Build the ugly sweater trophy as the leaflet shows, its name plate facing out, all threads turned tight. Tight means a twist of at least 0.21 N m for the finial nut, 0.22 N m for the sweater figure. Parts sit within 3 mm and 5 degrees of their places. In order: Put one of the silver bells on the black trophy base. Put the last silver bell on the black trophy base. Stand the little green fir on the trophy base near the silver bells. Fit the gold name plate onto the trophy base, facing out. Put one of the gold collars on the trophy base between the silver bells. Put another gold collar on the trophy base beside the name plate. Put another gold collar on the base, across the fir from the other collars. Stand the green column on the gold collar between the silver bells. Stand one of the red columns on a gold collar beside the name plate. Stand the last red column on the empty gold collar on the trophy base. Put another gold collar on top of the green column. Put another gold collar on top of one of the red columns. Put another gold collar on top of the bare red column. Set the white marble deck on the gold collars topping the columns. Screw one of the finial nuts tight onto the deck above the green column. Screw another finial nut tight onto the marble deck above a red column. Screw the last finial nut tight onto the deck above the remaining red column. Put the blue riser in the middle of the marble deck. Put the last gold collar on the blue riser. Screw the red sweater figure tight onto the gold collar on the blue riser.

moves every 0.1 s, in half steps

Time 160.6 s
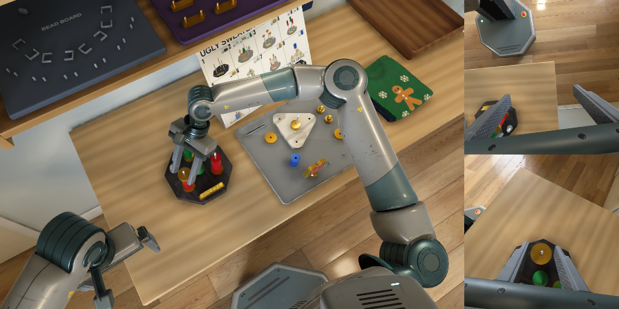C565 R462731341472589463421501562052e566663372 L443688273500600500416500445128e412636195

R516480516
R535462534500498500500e528486505
R561452553500496500500e555484512
R586452558500492500500e573488517
R608468554500490500500e594498522
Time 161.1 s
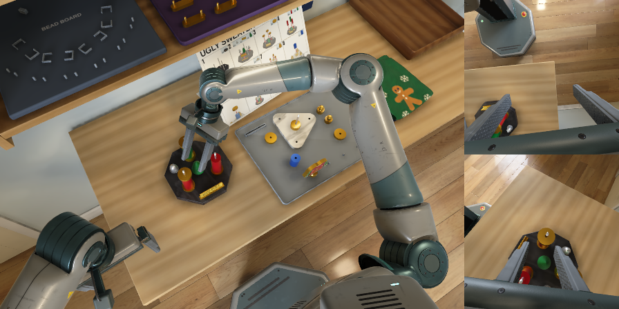C565 R470725348473589463420501560052e574661374 L443688273500600500416500445128e412636195

R623486548500490500500e606506523
R629496542500490500500e613512521
R632500539500490500500e613514516
R632500539500490500500e614516512
R633502537501492498500e613518506
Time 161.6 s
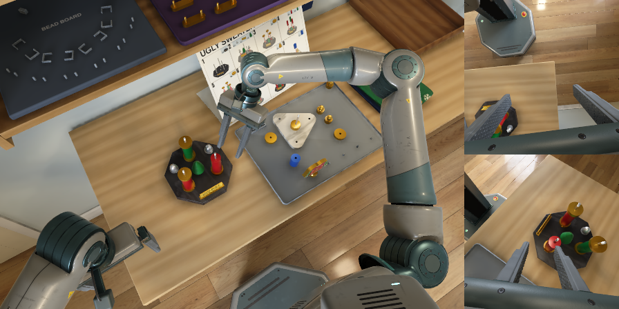C565 R500723359475589461416500554052e599662378 L443688273500600500416500445128e412636195

R632502539501492498500e609520501
R633502540500490497500e608522496
R633502540500490497500e605522491
R632502539498490499500e602524487
R632502539500490500500e600524483
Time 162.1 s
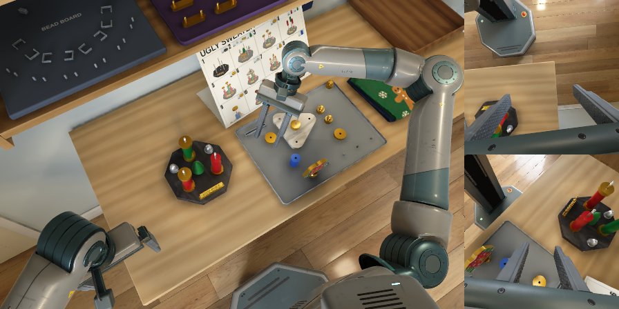C565 R525724367478589459413500549052e624667377 L443688273500600500416500445128e412636195

R630502538500490500500e598524479
R633502537501490498500e593524475
R630502538501490498500e587526473
R630506538501490498500e581526472
R629512539501492498500e578528469
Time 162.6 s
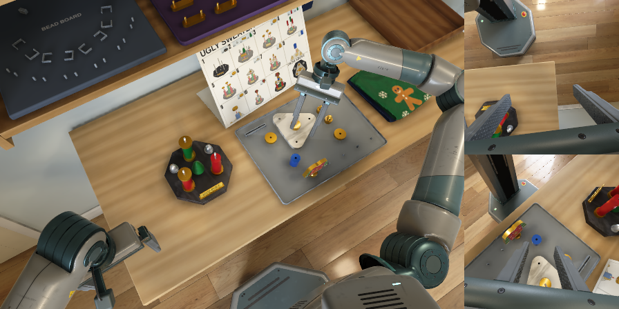C565 R556725376480589458409500542052e645672371 L443688273500600500416500445128e412636195

R627526538500490497500e574530469
R623540538500490497500
R614560536501490498500
R605574535501490498500
R597582532501490498500
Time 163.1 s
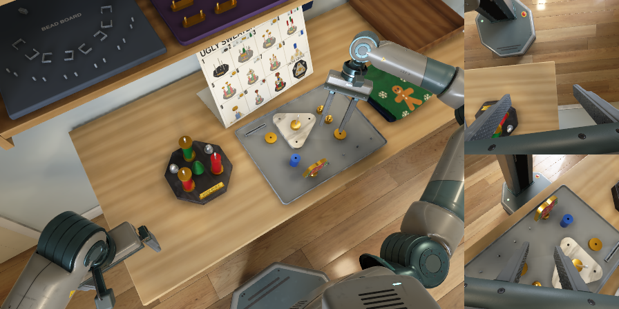C565 R580736384484589457406500535052e660680365 L443688273500600500416500445128e412636195

R590584529501492498500
R576574524501492498500
R559560520
R536536511
hold
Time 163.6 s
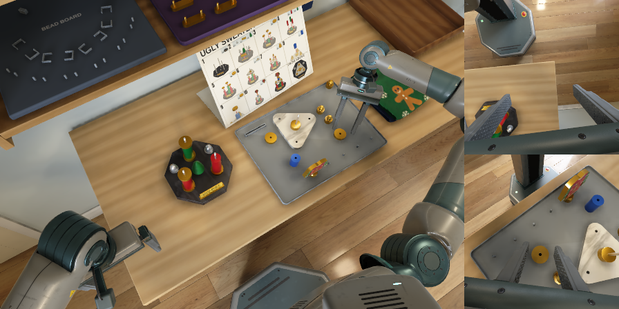C565 R594750389486589456405500531052e666687361 L443688273500600500416500445128e412636195

hold
R501498498
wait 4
R497498498
hold
R497498498
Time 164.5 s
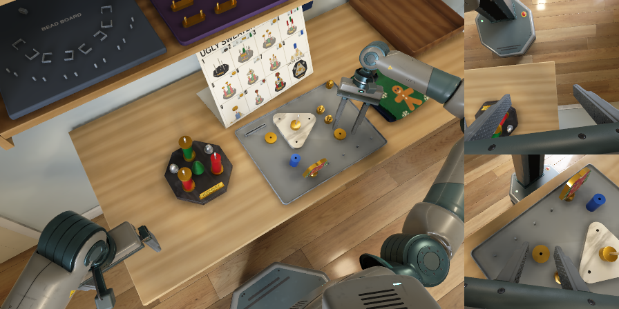C565 R594750389486589457405501531052e666687361 L443688273500600500416500445128e412636196

hold
hold
R500522497
R500544497e494508505
R500556497e494508505
R500548497
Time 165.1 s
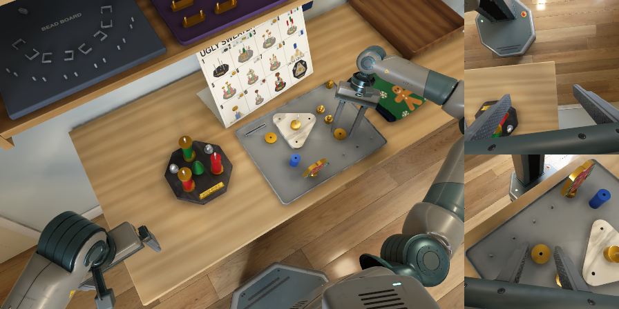C565 R594756389486589456405501531052e666688361 L443688273500600500416500445128e412636196

R500528497
R500512497
hold
hold
hold
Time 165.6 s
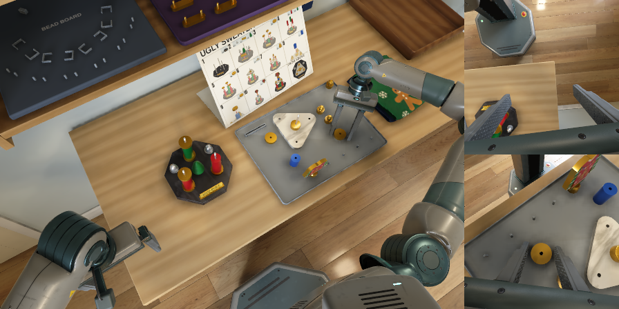C565 R594760389486589457405501531052e666689361 L443688273500600500416500445128e412636196

R501498498500498500460
R501498498500498500460
R500498497500500500460
hold
R498482499
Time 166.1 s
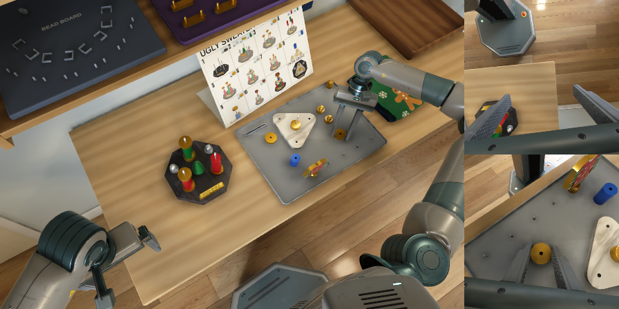C565 R594760389486589456405501531041e665689362 L443688273500600500416500445128e412636196

R498456499500504500500
R479434492502508501500
R443430480500512500500
R410436468500514500500
R389444463500514500500e452468530
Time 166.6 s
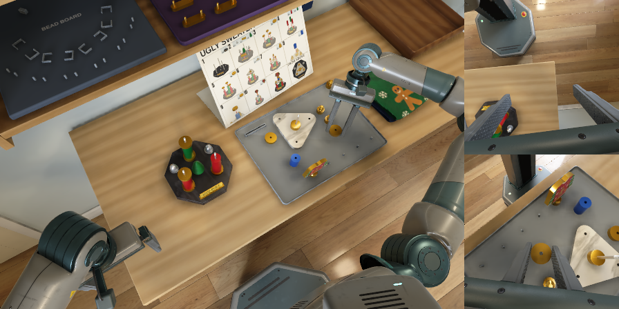C565 R584748386483589458407501538041e664686363 L443687273500600500416500445128e412636196

R381450460499516502500
R380452459499516502500
R378454458499516502500
R380454459499516502500e434466532
R378454461499516502500
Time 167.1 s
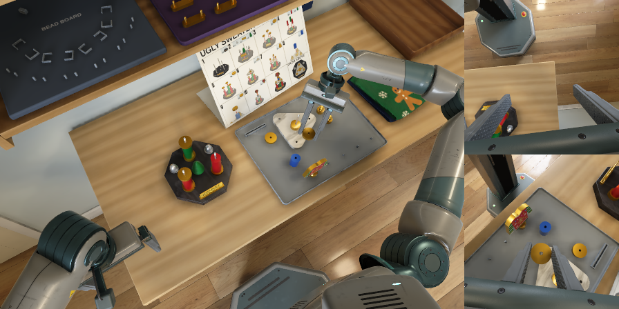C565 R560739379479589460412501547041e651679369 L443688273500600500416500445128e412636196

R378452461500516503500
R378454458502516501500
R380454459502516501500e417460524
R380454459499516502500e411460523
R378454461499516502500e410454517
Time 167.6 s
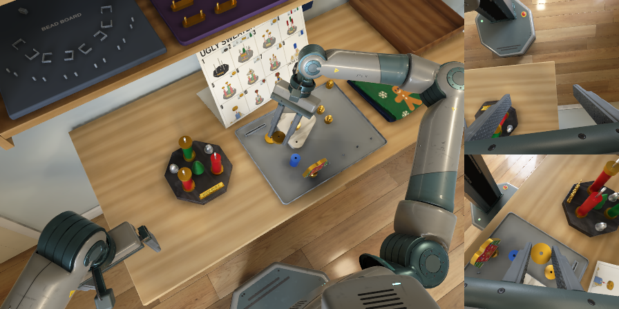C565 R532729370474589463418501558041e634671375 L443688273500600500416500445128e412636196

R378454461499516502500e404458515
R378454461502516501500
R380454459502516501500
R380458459500518503500
R380468459499518502500e396466498
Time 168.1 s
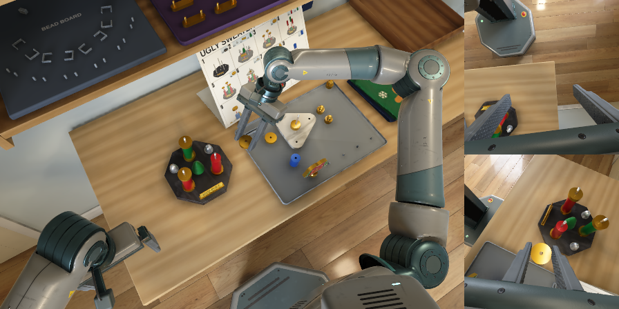C565 R505720362470589466426500568041e613662377 L443688273500600500416500445128e412636195

R380484462499516502500e394470494
R391498464500514500500
R410510471502512501500
R439512479500510503500
R469508488500506503500
